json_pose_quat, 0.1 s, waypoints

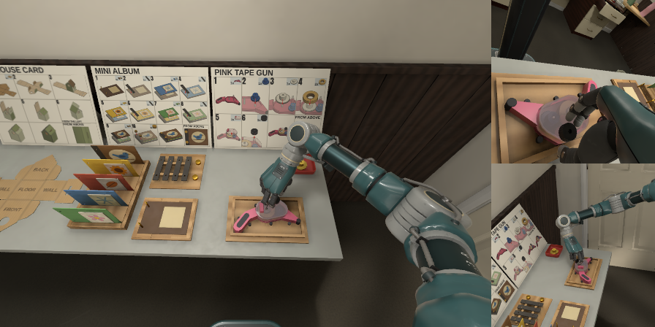R 484 -99 52, 0 1 -100, -73 69 0, 34, tips 15 22 125, 23 71 125, 6 71 125, -10 40 66, -22 39 60. Base. Head 0 52. Camera 130 -4 685, 61 0 -79, 0 -100 0
{"arm": {"position": [0.484, -0.099, 0.052], "rotation": [0.004, -0.395, 0.919, 0.003], "gripper": 0.034, "thumb": [0.015, 0.022, 0.125], "index": [0.023, 0.071, 0.125], "middle": [0.006, 0.071, 0.125], "ring": [-0.010, 0.040, 0.066], "little": [-0.022, 0.039, 0.060]}, "base": [0.000, 0.000, 0.000], "head": [0.000, 0.906]}

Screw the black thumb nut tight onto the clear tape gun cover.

{"arm": {"position": [0.484, -0.098, 0.054], "rotation": [-0.002, -0.571, 0.821, 0.002], "gripper": 0.033, "middle": [0.006, 0.072, 0.125], "little": [-0.021, 0.039, 0.059]}, "base": [0.001, 0.000, -0.001], "head": [-0.014, 0.905]}
